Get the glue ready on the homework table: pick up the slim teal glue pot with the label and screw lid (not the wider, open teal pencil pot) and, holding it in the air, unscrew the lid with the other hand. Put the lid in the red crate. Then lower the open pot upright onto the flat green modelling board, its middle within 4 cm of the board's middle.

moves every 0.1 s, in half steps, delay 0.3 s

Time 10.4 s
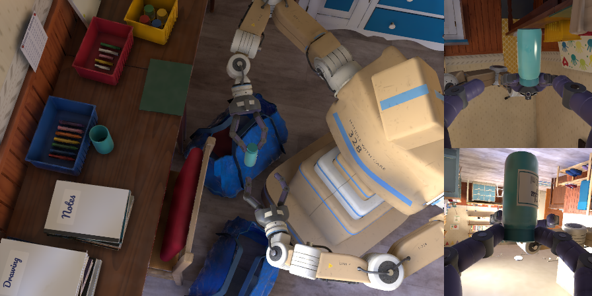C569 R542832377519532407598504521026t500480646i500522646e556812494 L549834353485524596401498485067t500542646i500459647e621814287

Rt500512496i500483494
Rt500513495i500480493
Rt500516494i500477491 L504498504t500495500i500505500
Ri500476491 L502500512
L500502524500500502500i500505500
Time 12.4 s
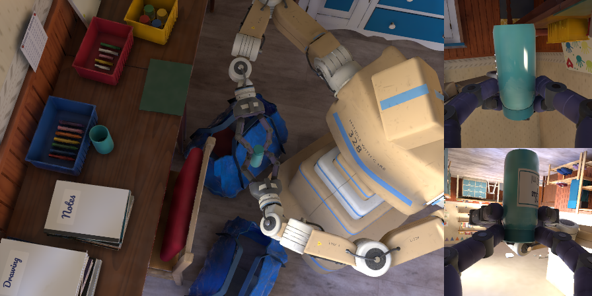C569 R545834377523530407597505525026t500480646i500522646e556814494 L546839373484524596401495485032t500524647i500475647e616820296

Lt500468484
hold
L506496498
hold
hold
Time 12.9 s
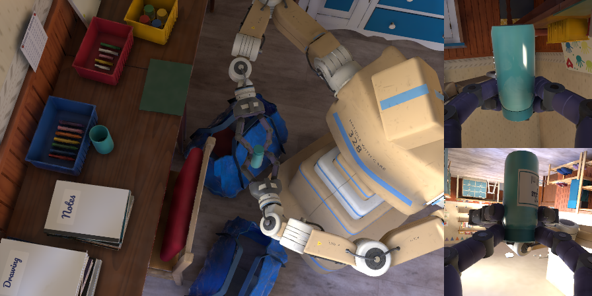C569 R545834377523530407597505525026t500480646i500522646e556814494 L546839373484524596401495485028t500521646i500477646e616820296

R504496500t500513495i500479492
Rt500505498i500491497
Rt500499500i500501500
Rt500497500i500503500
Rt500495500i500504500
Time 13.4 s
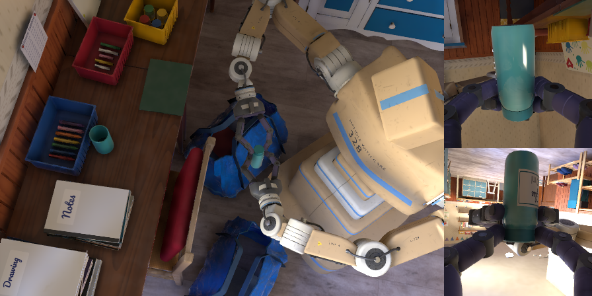C569 R546834377523530407597505525026t500480646i500523646e556813494 L546839373484524596401495485028t500521646i500477646e616820296

R504496502502500500500t500486500i500511500 L504496500
R504496502506502500500t500488500i500511500
R504494500514502500500i500506500
R504492498526504498500
R506490498536508496500
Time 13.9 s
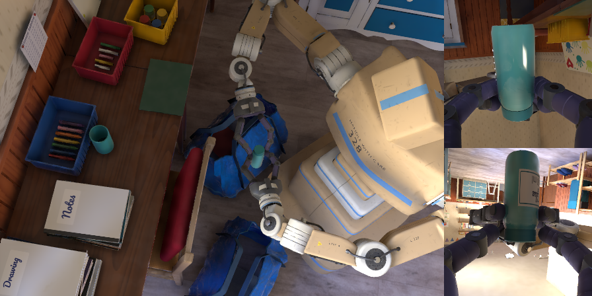C569 R546834377522531408597505525043t500470646i500530647e556812494 L546839373485524596401495485028t500521646i500476646e616820296

R506488496546512494500
R504486496552518492500
R506486494556526488500
R506486494558536482500
R504488494560550478500e523400400
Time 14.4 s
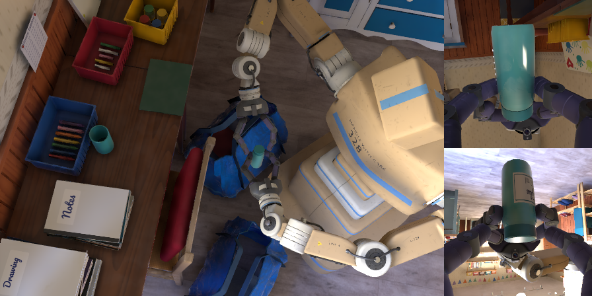C569 R546833376518558420598494517052t500465646i500534647e556790488 L546839373485524596401495485028t500521646i500476646e616820296

R502490496558564476500e507434400
R504490494554576474500e488464404
R506490494544582476500e474488412
R506492496532588476500e476496430
R506494498520594476500e478504448
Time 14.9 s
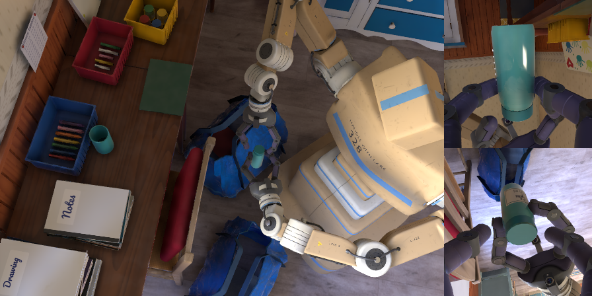C569 R546831376505590457591478466052t500465646i500534647e561762465 L547839373485524596401495485028t500521646i500476646e616820296

R504498498510596478500
R504498498506596478500
R502496498502586480500e490506484
R502496498502574484500
R502498498502554488500
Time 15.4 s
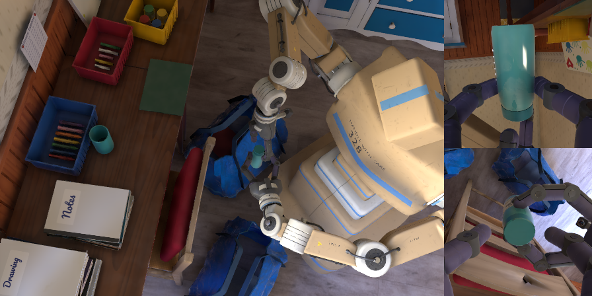C569 R546831376500597476528477407052t500465646i500534647e556761450 L546839373485524596401495485028t500521646i500476646e616820296

R504498498500534492500
R504498500500518496500
hold
hold
hold
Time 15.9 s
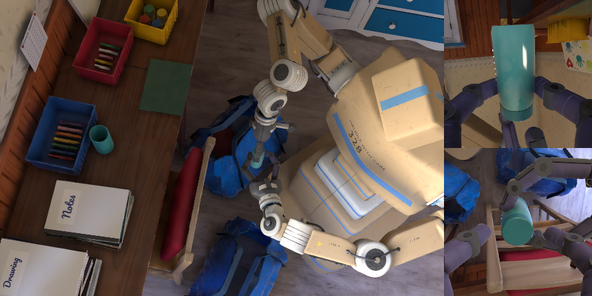C569 R547831375500597477475478406052t500465646i500534647e555761447 L546839373484524596401495485028t500521646i500476646e616820296

hold
hold
R502498498
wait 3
R504500500502498502500t500505500i500495500e490508490
R504504500504498502500e484514482
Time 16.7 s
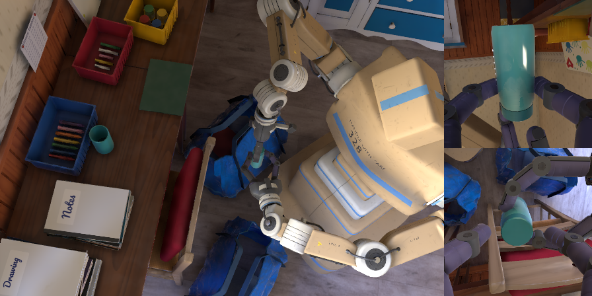C569 R546831375500597478474478406052t500465646i500534647e555761447 L546839373485524596401495485028t500521646i500476646e616820296

R506504498506498504500i500495500e476520476
R506504498506498504500t500505500i500495500e472526472
Rt500505500i500495500
Ri500495500
Rt500504500i500495500
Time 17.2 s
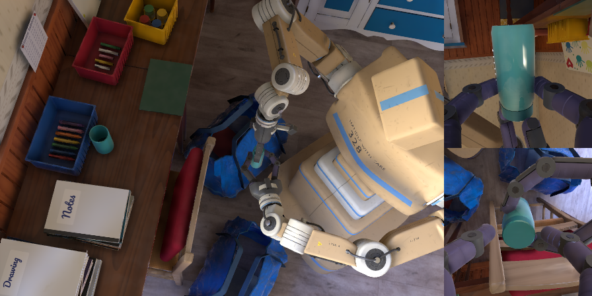C569 R547832375498598480476481405043t500470646i500530647e552764445 L546839373484524596401495485028t500521646i500476646e616820296

Rt500504500i500495500
Rt500504500i500495500
Rt500504500i500498500
Rt500505498i500491497
Rt500517494i500473489
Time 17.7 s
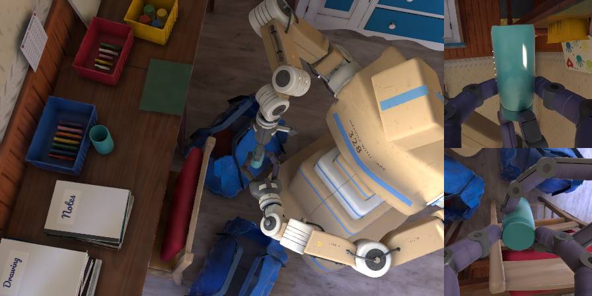C569 R547832375498598481477481405030t500477646i500523647e550766443 L546839373485524596401495485028t500521646i500476646e616820296

Rt500527487i500459477
Rt500530485i500456474
R502498500500498500500t500531484
R502498500500490502500
R504496500500482504500t500530485
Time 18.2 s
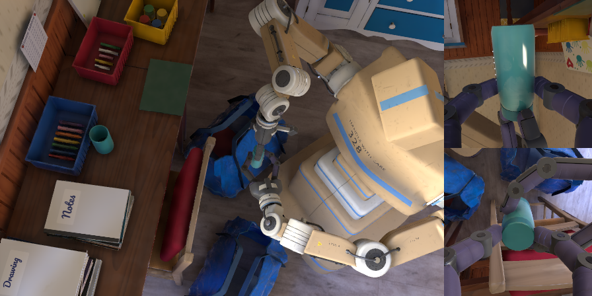C569 R547832375498598481477481405025t500479645i500521646e550766443 L546839373485524596401495485028t500521646i500477646e616820296

R504496500500478504500e496504494
R502496500502476504500 Lt500470485i500545474
R502498500502476506500
R504496500500480506500
R504496500500488502500
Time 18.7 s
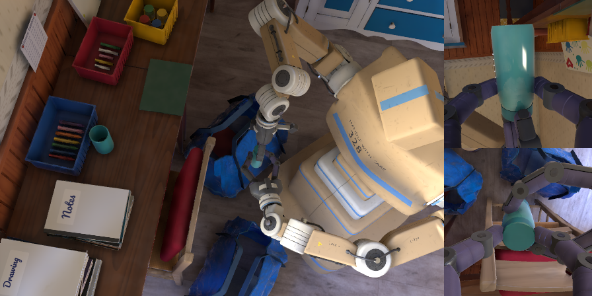C569 R547832375498598481490481402024t500480645i500521646e550766443 L546839373484524596401495485028t500520645i500476646e616820296

R502496500500494500500
hold
hold
R502498500500494502500
R502498500500492502500
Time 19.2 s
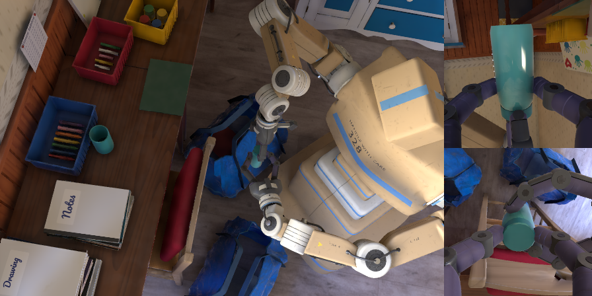C569 R547832375498598481501481402024t500480645i500521646e550765443 L546839373484524596401495484028t500520645i500476647e616820296

R502496500500490502500e494506492
R502496500502490502500 Lt500471486i500546472
R502498500502490502500
R504498500500490504500
R504496500500490504500
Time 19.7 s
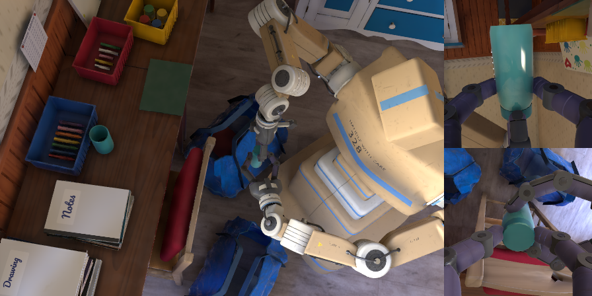C569 R547832375498598481506481402024t500480645i500521646e550766443 L546839373483524596401495484028t500520645i500475647e616820296

R502496500500488502500
R502498500500488502500 Lt500472487
R502498500500486502500
R502496500502486504500
R502498502502486504500
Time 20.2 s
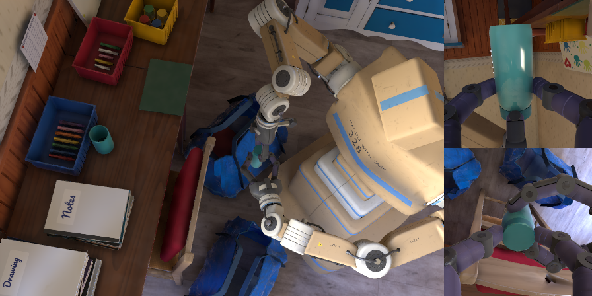C569 R547832375498598481514481403024t500480645i500521646e550766443 L546839373483524596401495484028t500519645i500475647e616820296

R502498502502484504500
R502498502502482504500
R502496502502478504500e494506494
R502496502500474506500
R502498502502468506500 Lt500474488
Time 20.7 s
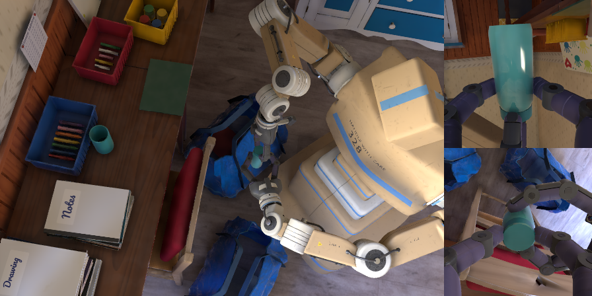C569 R547832375498598481525482405025t500480645i500521646e550765443 L546839373483524596401495484026t500519644i500476647e616820296

R502498502502458508500
R502498502502446512500e498502496
R502496502502442512500
R502498502502460508500 Lt500474489i500546470
R502498502502484504500
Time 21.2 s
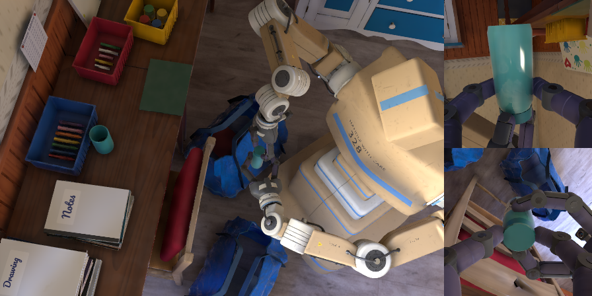C569 R547832375498598481552484416025t500480645i500521646e550766443 L546839373483524596401495484026t500518644i500476647e616820296

hold
Lt500471486i500543473
R502498502502496502500
R504496502502484504500
R504496502502470506500e496504496
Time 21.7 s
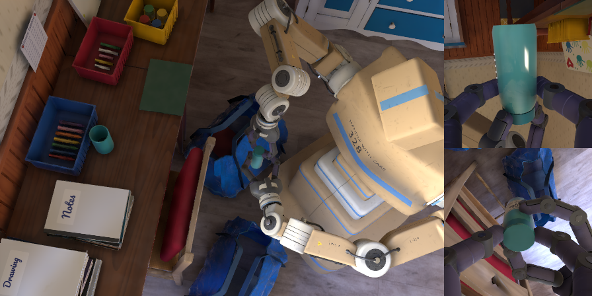C569 R547832375498598481570488430024t500480645i500521646e550766443 L547839374485524596401495485026t500521646i500479645e616820296

R504498502502450510500
R502498502502432514500e496504496
R502496502504414518500
R502496502504406518500e498502494
R504496502504400520500
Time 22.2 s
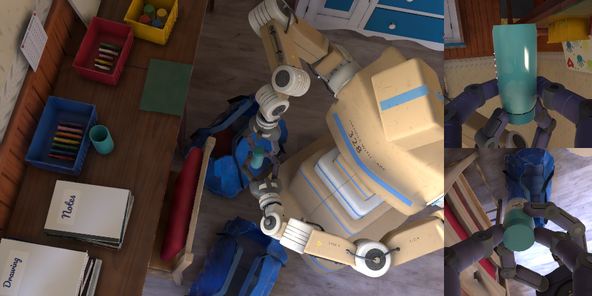C569 R547832375498598481588493453024t500480645i500521646e550766443 L547839374485524596401495485026t500521646i500479645e616820296

R504498502502402520500e496504496
R504496502502404520500
R504496502502402520500e498502496
R504496502504404518500
R504498500504404518500e498502494
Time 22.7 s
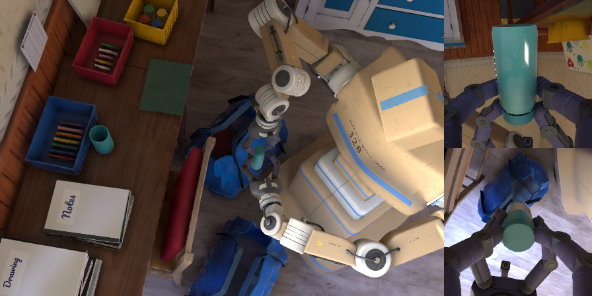C569 R547832375498598481592509537024t500480645i500521646e550766443 L547839374485524596401495486026t500521646i500479645e616820296

R504498500502402520500e496504496
R504496502502404518500e496504498
R504496504504404518500e498502496
R506498502504404518500
R504498502502402520500e498502498
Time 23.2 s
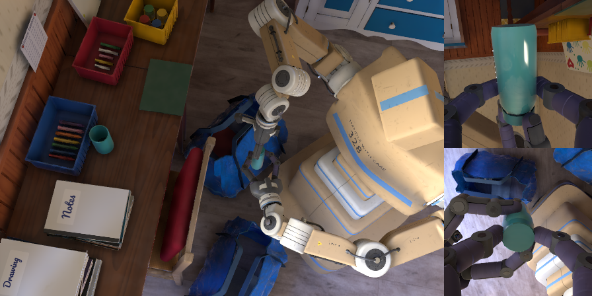C569 R547832375498598481526519595024t500480645i500521646e550766443 L547839374485524596401495486026t500521646i500478645e616820296

R504496502502402518500
R504498504504402518500e496504496
R504498504504404520500
R504498502504402520500e496502496
R504496502504402518500 Lt500470486i500542475
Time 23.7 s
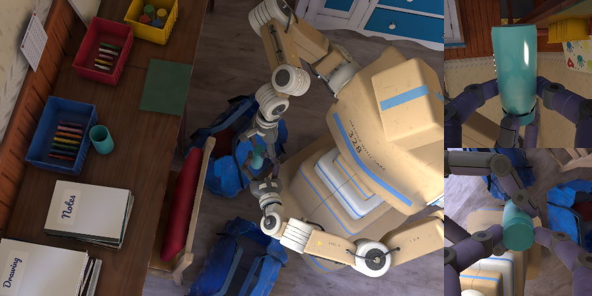C569 R547832375498598481440514579024t500480645i500521646e550766443 L547839374485524596401495486026t500521646i500479645e616820296

R502498502504404518500e498504496
R502498504502404518500e496506496
R502496502502424516500
R504496502502452510500
R504494504502476506500
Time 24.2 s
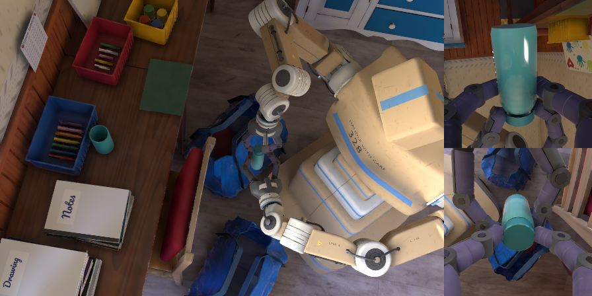C569 R547832375498598481400498501024t500480645i500521646e550766443 L547839374485524596401495485026t500521646i500479645e616820296

R504492504500492502500
hold
R504496502
R504496502
hold
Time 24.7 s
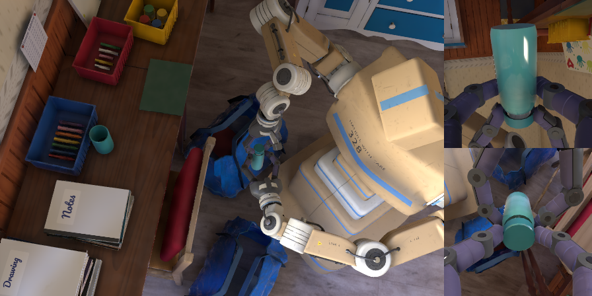C569 R547831375497598481405492470024t500480645i500521646e550765443 L547839374485524596401495485026t500521646i500479645e616820296

R504496502
R504492504
R502486508e512488506
R494478514498506498500e526476518
R484474520494510496500e526480530
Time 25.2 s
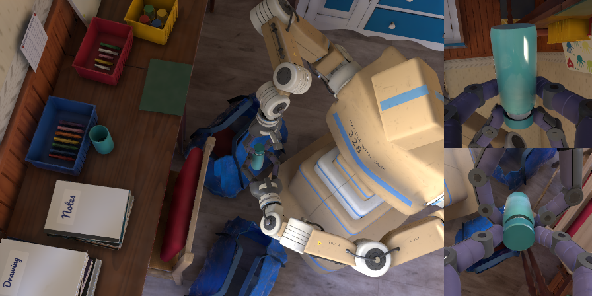C569 R547830375498598481405492470024t500480645i500521646e551765444 L547839374485524596401495486026t500521646i500479645e616820296

R468478534490520494500e512498546
R454486546486530492500e504512560
R444494554484538490500 L500496504502498500500
R436500558482542492500 L498494506504498500500
R432504560480544494500e500538570 L496490512506496502500
